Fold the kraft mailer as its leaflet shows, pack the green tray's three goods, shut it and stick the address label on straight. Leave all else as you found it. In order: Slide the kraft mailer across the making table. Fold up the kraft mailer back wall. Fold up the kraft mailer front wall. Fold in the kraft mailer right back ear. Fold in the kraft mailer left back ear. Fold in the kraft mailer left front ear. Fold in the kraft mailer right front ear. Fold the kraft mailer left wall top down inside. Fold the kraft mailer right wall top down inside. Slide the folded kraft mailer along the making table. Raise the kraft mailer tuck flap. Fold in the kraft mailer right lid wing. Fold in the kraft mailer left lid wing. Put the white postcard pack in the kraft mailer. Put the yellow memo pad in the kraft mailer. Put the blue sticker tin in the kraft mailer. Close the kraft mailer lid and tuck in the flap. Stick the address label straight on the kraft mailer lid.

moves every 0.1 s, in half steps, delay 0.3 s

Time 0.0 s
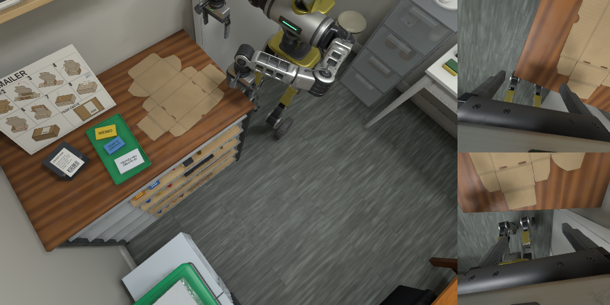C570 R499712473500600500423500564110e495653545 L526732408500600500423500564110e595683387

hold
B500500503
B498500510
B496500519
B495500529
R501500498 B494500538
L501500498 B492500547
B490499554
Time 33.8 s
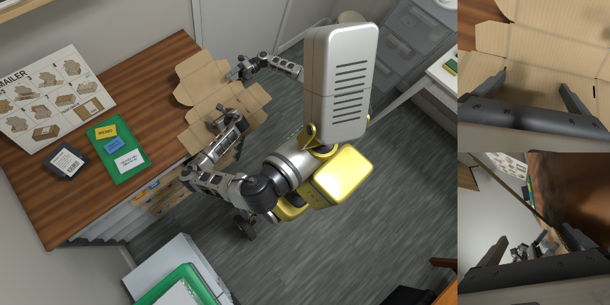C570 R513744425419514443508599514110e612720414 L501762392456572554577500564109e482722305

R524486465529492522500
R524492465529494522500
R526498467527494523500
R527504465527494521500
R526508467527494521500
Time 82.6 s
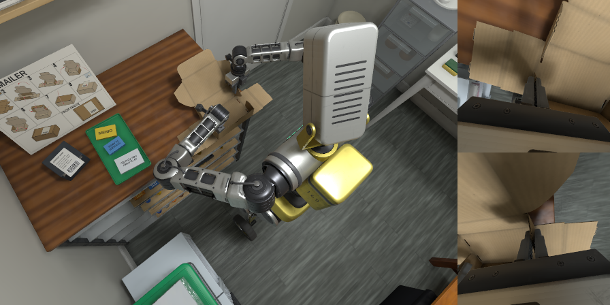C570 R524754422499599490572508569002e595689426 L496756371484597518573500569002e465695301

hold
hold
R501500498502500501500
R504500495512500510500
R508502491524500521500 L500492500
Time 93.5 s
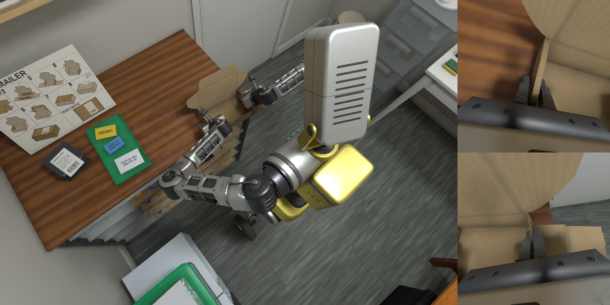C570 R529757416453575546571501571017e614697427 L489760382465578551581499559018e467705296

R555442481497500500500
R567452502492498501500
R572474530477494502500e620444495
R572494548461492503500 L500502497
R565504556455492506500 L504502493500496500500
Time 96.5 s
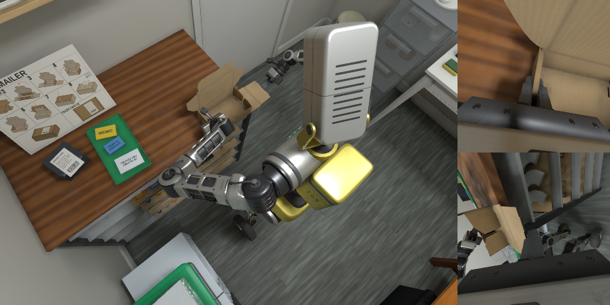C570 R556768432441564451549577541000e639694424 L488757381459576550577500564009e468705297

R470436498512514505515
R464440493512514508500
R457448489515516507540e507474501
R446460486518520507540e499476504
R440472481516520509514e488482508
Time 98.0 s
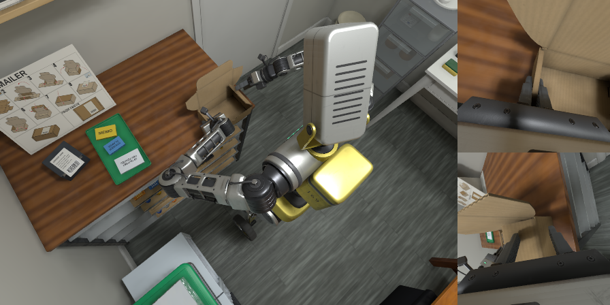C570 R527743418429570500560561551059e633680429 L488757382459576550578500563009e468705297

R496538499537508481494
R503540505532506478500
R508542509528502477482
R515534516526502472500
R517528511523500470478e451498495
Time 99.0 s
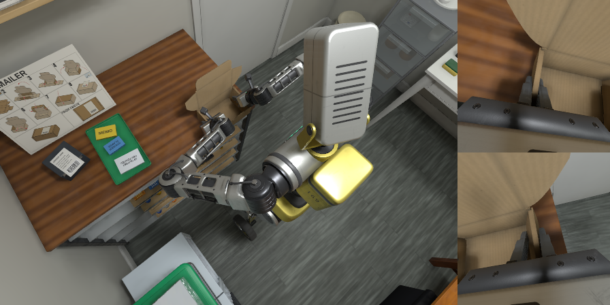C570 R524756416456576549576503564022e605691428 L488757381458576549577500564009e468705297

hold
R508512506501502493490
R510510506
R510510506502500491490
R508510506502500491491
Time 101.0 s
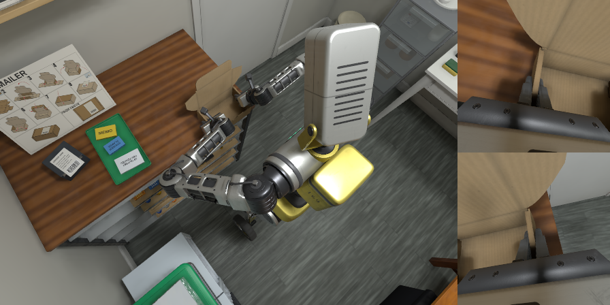C570 R526756418458575551577500564009e606692428 L488757381458576549577500564009e468705297

R500544503502500501510
R500542503502500501504
hold
hold
hold
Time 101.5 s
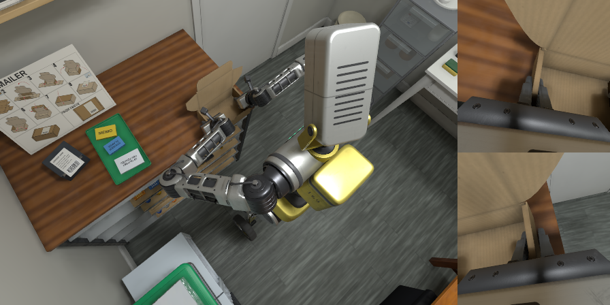C570 R526761417459578547576500565020e606693427 L488757381458576549577500564009e468705297

hold
hold
hold
R499522507507502504503e494512495
R498506509e494502498
R495490509
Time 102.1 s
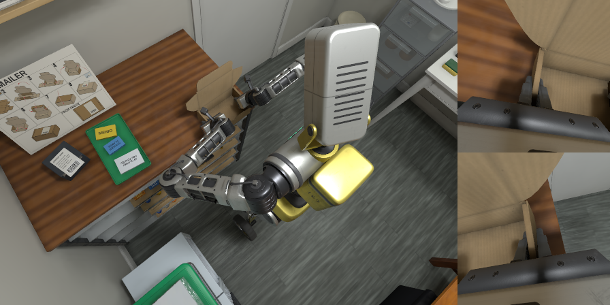C570 R526761417459579546576501565014e606693427 L488757381458576549577500564009e468705297

R494480508
R496482505
hold
hold
hold
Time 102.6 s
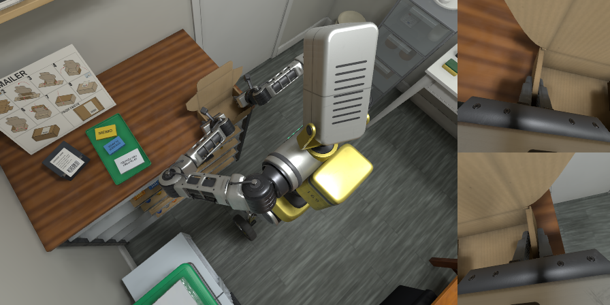C570 R525758417458577548576501565017e605692428 L488757381459576550577500564009e468705297

hold
R499502502500500500483
hold
hold
hold
hold
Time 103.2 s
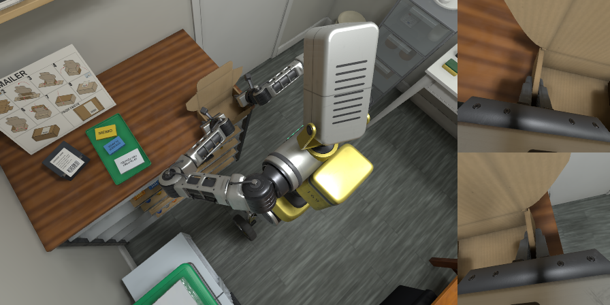C570 R525757418459576549577500564009e606692428 L488757381458576550577500564009e468705297

hold
R494500498 L499504502
R475488492500496500500 L482494493501498498500
R451478484500494500500 L463482482501494498500
R434482478499492502500e444490489 L448482474500494500500
R429494476499492502500 L444492470500494500500
R436500480499492502500 L450496476500494500500e487478463
R451500484499494502500 L463498482500496500500
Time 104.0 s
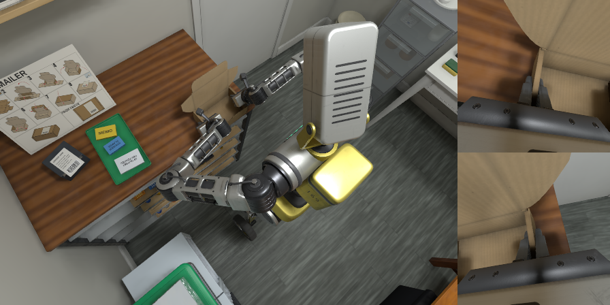C570 R519755416458577549575499566009e601691427 L482755378458576549575500566009e466703293

R474498491 L481498492
R491500495 L497500497501500498500
hold
R498500499
L503498503 B501500499
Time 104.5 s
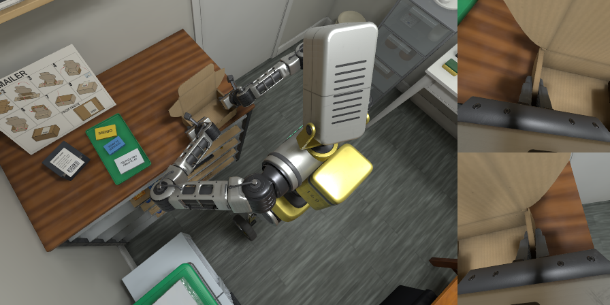C570 R506754412455577546572500570009e590691423 L472754373455576546572500569009e464699285

B510500493
B524500482
L502502507 B536499474
R499504504 B538499472
B529499478
R501498496 B513500490
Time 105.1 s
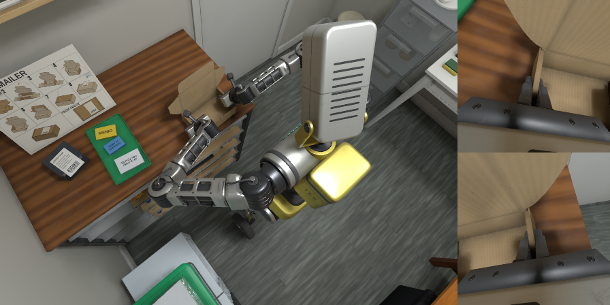C570 R506754417456576547573500568009e589691427 L470754378456576548573500568009e460699291

hold
hold
hold
hold
hold
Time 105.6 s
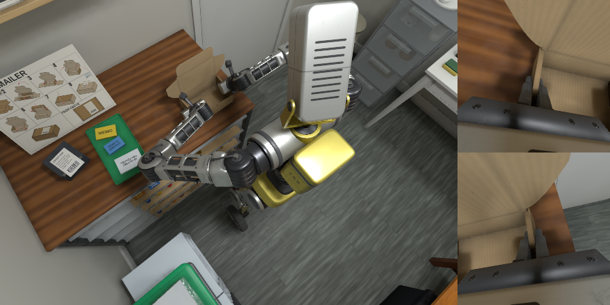C570 R505755432459577550577500563009e589691435 L467754395459577550577500563009e451699308

hold
R496506502500494500500 L498512506500492500500
R493514505500490500500 L492524512500486500500
R492516501499488502500 L489518509500486500500
R492514494497486503500
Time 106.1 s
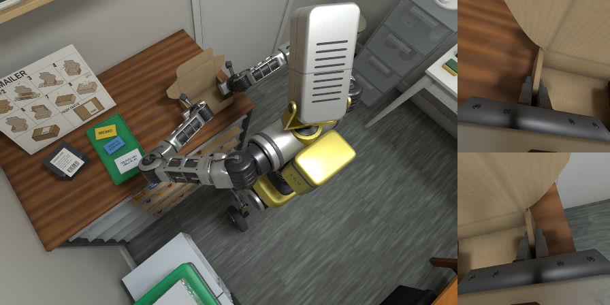C570 R505754431459577550577500563009e589691435 L467754395459576550577500563009e452699307

R497510492
R498506490500490500521
hold
hold
hold
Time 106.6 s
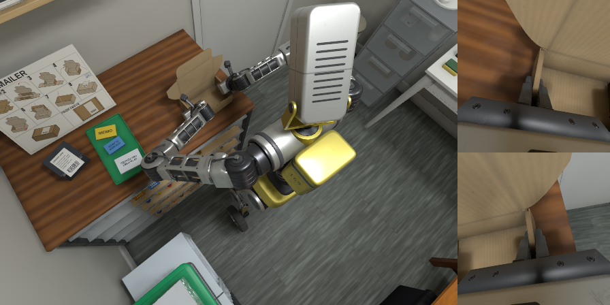C570 R503757434457576548574500567009e590692435 L467757396457576548574500567009e453701310

R503498500500498500505
R508486494
R515474486
R518468482
R518470482
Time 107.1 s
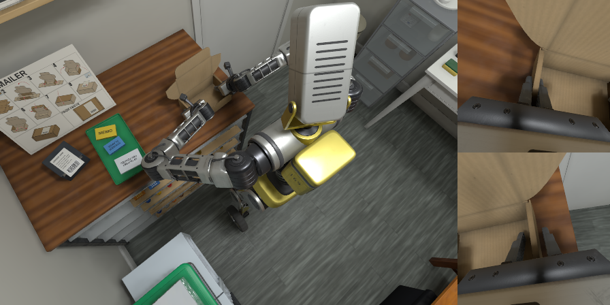C570 R503758432455577546572500570035e590692435 L466757396456576547573500569009e453701310

R517468483e508480506
R519468484497502500500e512480508
R519466487479508500500e523480509
R516464493460514500500e535476511
R514462499449518501500
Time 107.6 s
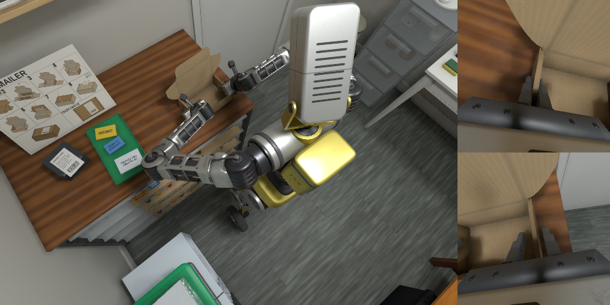C570 R508750427455576546572500570035e593689437 L466757396456576547573500569009e453701310

R513462503446518501500
R512464510445518500500
R510464516445518500500
R507466519445518500500
R506468524445518500500
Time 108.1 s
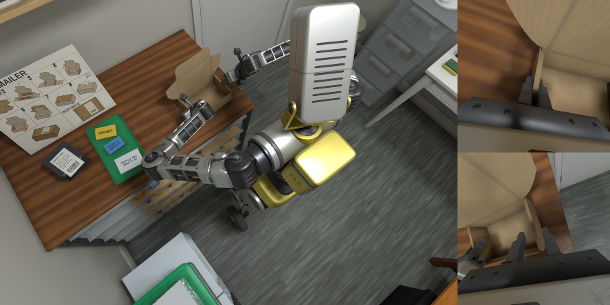C570 R513740426459588522579523556035e602683439 L466757396456576547573500569009e453701310

R505468525445518500500
R506470526445518500500
R504470527445518503500
R504470527445518503500
R504470527445518500500
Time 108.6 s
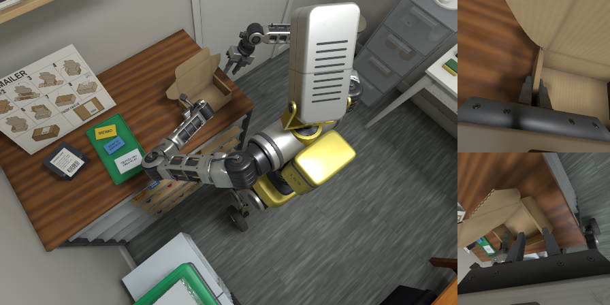C570 R515730432458589482586545523035e610683440 L466757396456576547573500569009e453701310

R504470527445518500500
R501470527446518501500
R501470527446518501500
R495468525445518500500
R487468521446518499500
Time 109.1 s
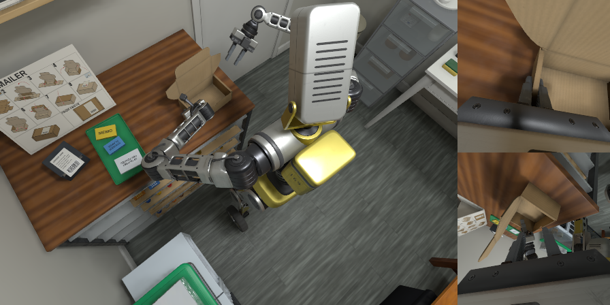C570 R516721440450567445586547479035e608689439 L466757396456576547573500569009e453701310

R480470514448518500500
R472472508446518501500
R467476501446518501500e473536485
R464480496446518501500e477546481
R462484492452516501500e481548479
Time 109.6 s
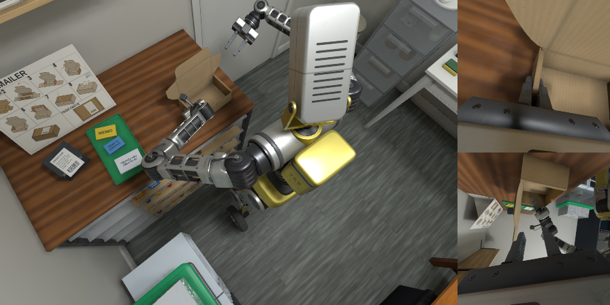C570 R513712445438533428579528445035e600694437 L466757396456576547573500569009e453701310

R462488492460514500500e481544479
R468490491476508500500e483530483
R477492493e483512489
hold
hold
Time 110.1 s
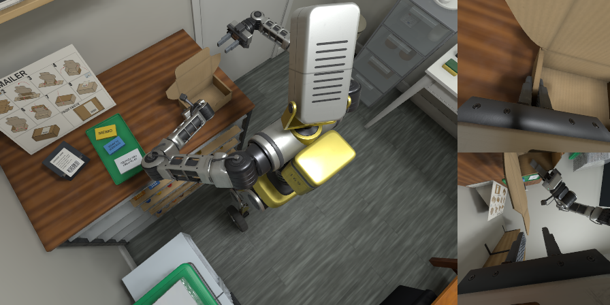C570 R504707444429503430570502429035e596703433 L466757396456576547573500569009e453701310

hold
hold
R470500485500502500500
R445500472498502499500
R442500469498502499500
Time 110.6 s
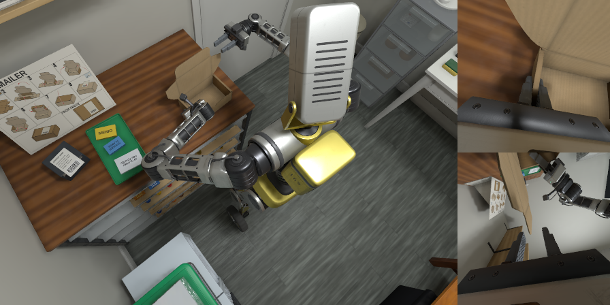C570 R502706443428500431569499428035e593705431 L466757396456576547573500569009e453701310

R454500477500502497465
R475502486
R491500495500502500500
hold
hold
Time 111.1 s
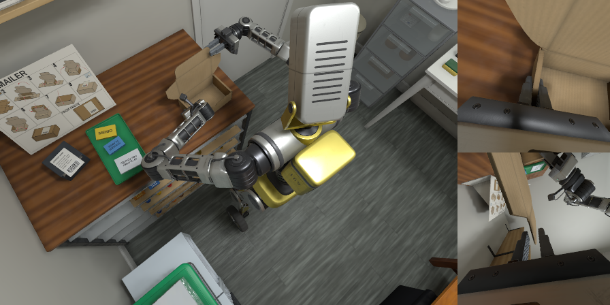C570 R490706437427500432568498427005e587705429 L466757396456576547573500569009e453701310

hold
R498502499505500504500
R506504492526500525500
R513506485548500546500
R514510483560500556500e527522496
R514514483563500559500e524524494
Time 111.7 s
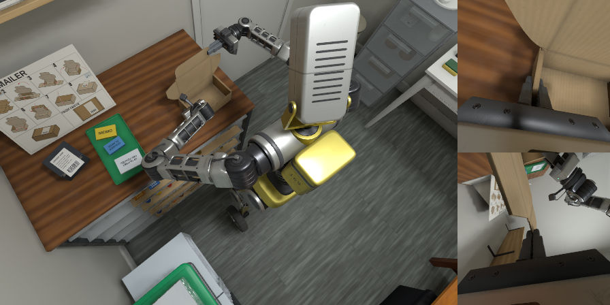C570 R490706437427500432568500427001e586705429 L466757396456576547572500569009e453701310

R513518485564500560500e519528487
R512520486564502560500e515528486
R509524489564502560500e512526486
R506526492566502559500
R502528494564502557500
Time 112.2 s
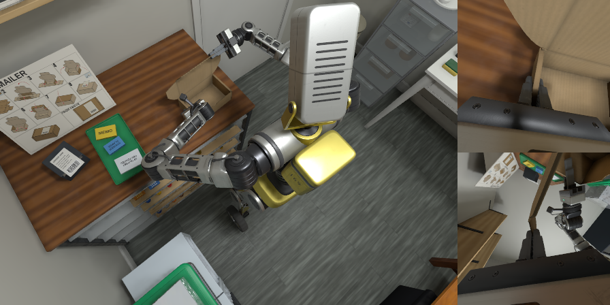C570 R494708432427499432551565444002e592712427 L466757396456576547572500569009e453701310

R500528497564502557500
R497528500564502557500
R495528503564502557500
R492528506564502557500
R491526508563502559500
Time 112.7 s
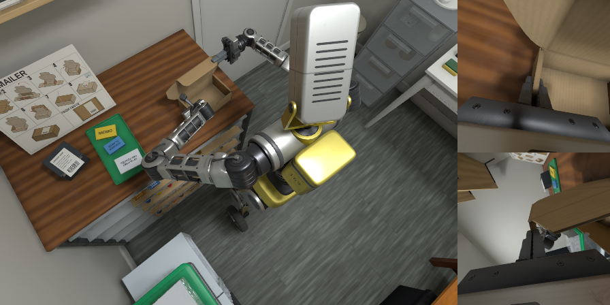C570 R496714430427499432503600495001e593718423 L466757396456576547572500569009e453701310

R488524511563502559500e481494497
R487520512560502553500
R489514509538502532500
R495506503510502506500
R504494495474502472500
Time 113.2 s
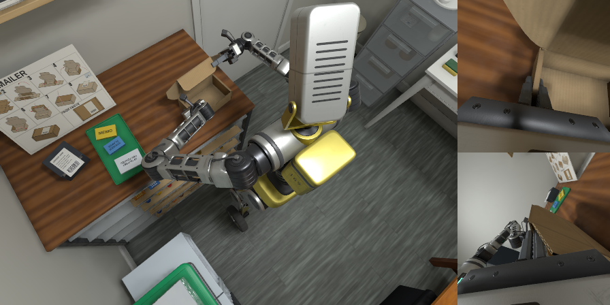C570 R495721431428499431452573549001e588718421 L466757396456576547572500569009e453701310

R509486489445502445500
R509480489434502436500
R508478491431502436500
R505476494431502436500e524496512
R501476498437500441528e518488516
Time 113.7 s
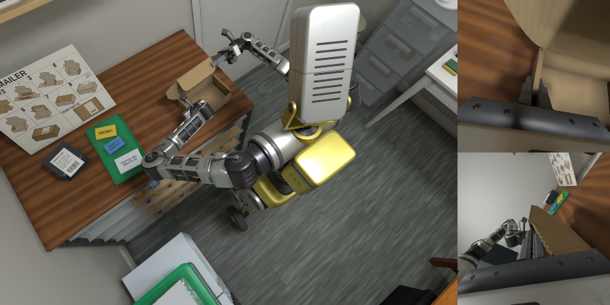C570 R495720431427499432457578545002e589719421 L466757396455576547572500569009e453701310

R498486499462500462500e509490511
R498496499486500485500
hold
R502500504
R511500512
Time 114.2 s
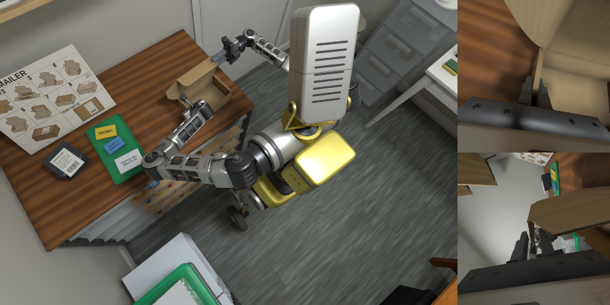C570 R496714430427500432506600493030e593718424 L466757396456576547573500569009e453701310

R520498520
R525500524
R523500522502500501500
R523500522514502499500
R522500524528502498500
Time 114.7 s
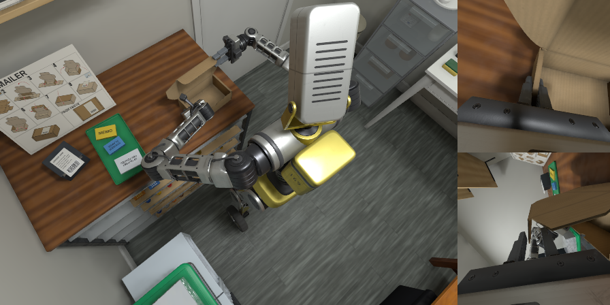C570 R498714432427500432506600493030e595717424 L466757396456576547573500569009e453701310

R520500525539502497500
R519502527545502496470
R518500528549502497500
R515500529551502496500
R511500530551502496500
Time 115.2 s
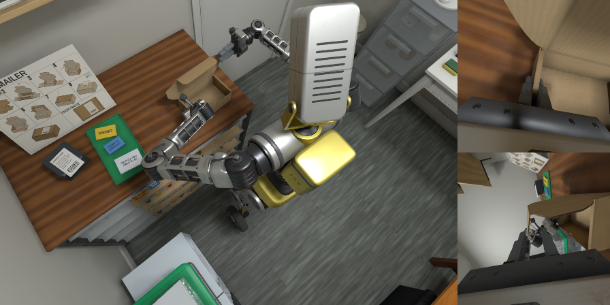C570 R504714438426513434508599512030e600714428 L466757396456576547573500569009e453701310

R510500532548502496500
R508500533548504496500
R504500532551504496500
R501500533548500496500
R501500533544494498500e505474512
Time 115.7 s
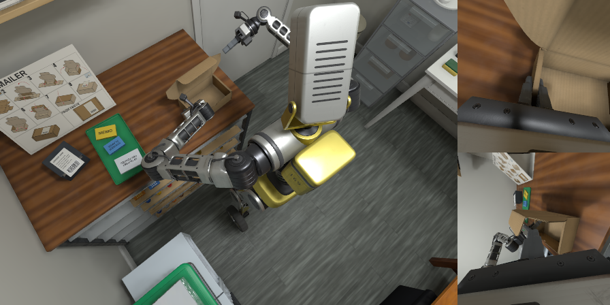C570 R508714446426544449511583555000e606707432 L466757396456576547573500569009e453701310

R501504533537480500500
R498506533530464502500
R492514528524458502500
R487520521524458502500
R487524512524456502500
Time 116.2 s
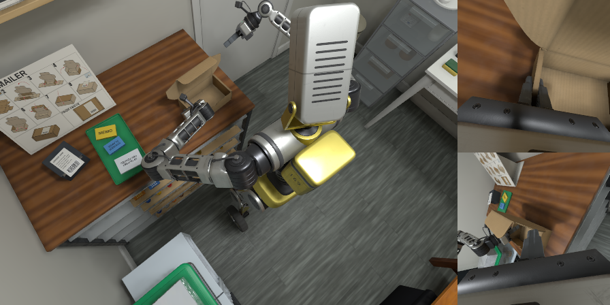C570 R509714455428562469509552585000e607701435 L466757396456576547573500569009e453701310

R486528504526456501500
R484530497526458501500
R482528493526458504500
R482526490526456504500
R482524487526456501500
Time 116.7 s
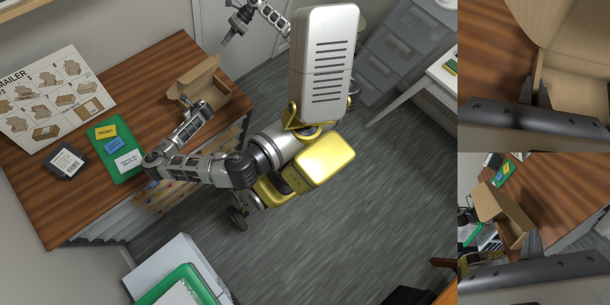C570 R506720460442570457471532590000e590693435 L466757396456576547572500569009e453701310

R480520483526458501500
R483518480526458501500
R483516480523462501500
R483514480519468503500
R486512483512482502500
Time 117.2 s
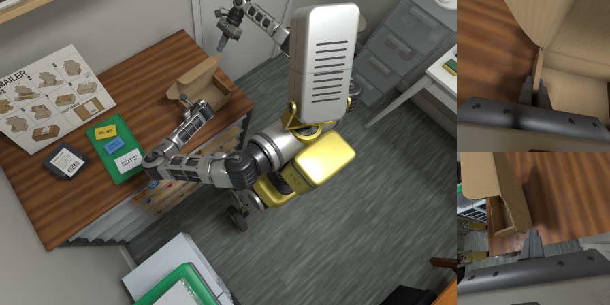C570 R502727456459579454436511576000e575686430 L466757396456576547572500569009e453701310

R490510487
R495506493
hold
hold
R517506496496504502500
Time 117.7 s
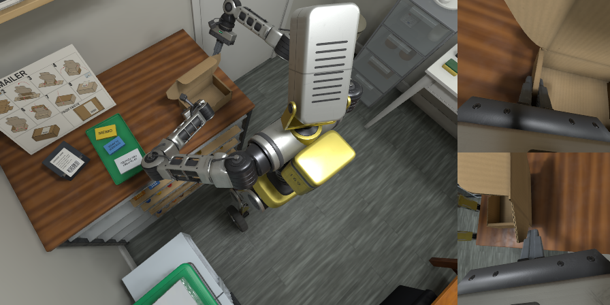C570 R498730451468585458420500560000e570685427 L466757396456576547573500569009e453701310

R534510487493510505500
R538512477489522509500e605564531
R527506465485532514500
R516504456483536517500
R506502450483536520500
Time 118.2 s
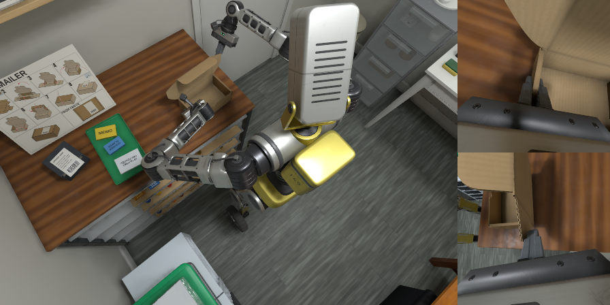C570 R502732449464583457424500565000e584695432 L466757396456576547573500569009e453701310

R493502447485538521500
R480502449486538522500
R472502453487536521500
R467500459490536521500
R463498463492534522500
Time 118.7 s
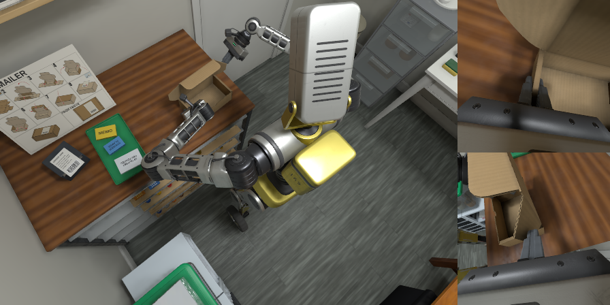C570 R505732438436569465451499587000e607711430 L466757396456576547573499569009e453701310

R460498466493532520500
R456500481496532520500
R451500495497530521500
R454500508499524517500
R457500516498518512500
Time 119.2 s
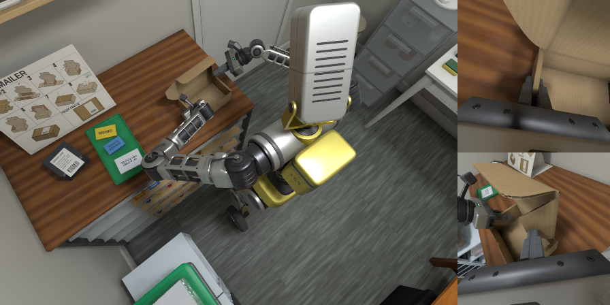C570 R497732428418554482479500598000e611719425 L466757396456576547572499569009e453701310

R471500515
hold
R497500503
hold
hold
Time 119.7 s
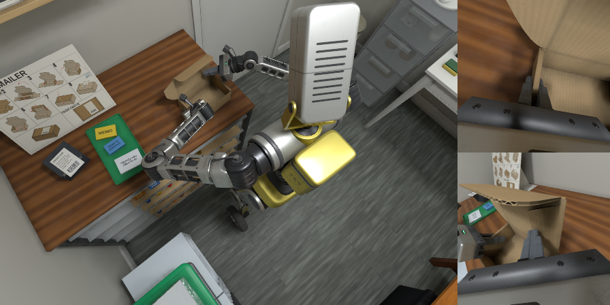C570 R486732430409542499499501600000e605725419 L466757396456576547572499570009e453701310

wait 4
R503500500
R526502488502490494500
R554504477502478486500
R563504494503466479500
R560504519505456473500
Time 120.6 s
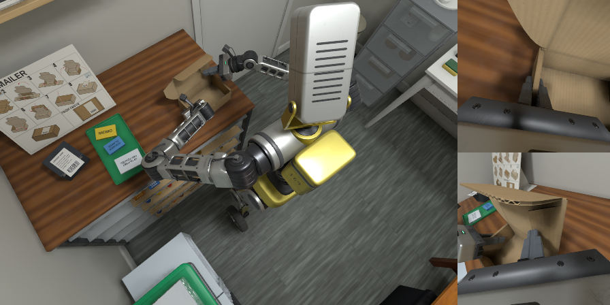C570 R487732430410543498498500600000e605725419 L466757396455576547572499570009e453701310

R550502540508450470500
R544498548509452471530
R537498531506472481500
R532500509502496491500
R530504499500522494500
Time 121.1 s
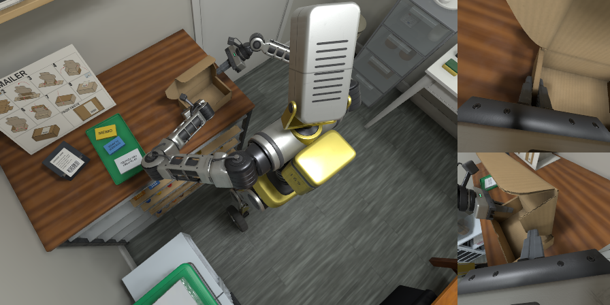C570 R502733433427562471462499593000e610714428 L466757396455576547572500569009e453701310

R528504498500540494500
R526506494500546494500
R525508490498546496500
R522510487498548496500
R516514485498548496500
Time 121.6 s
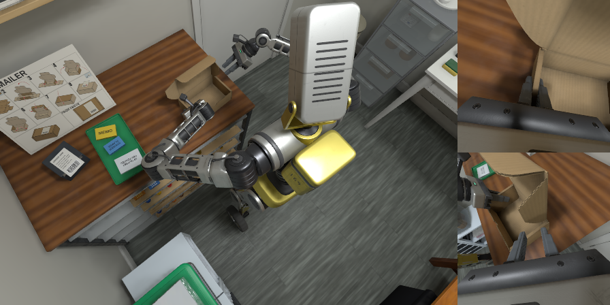C570 R510733436430569480474501597030e616710430 L466757396456576547572500569009e453701310

R508516481500548494500
R503518479498548493500
R498518480498548496500
R496518480498548496500
R493518481500548494500
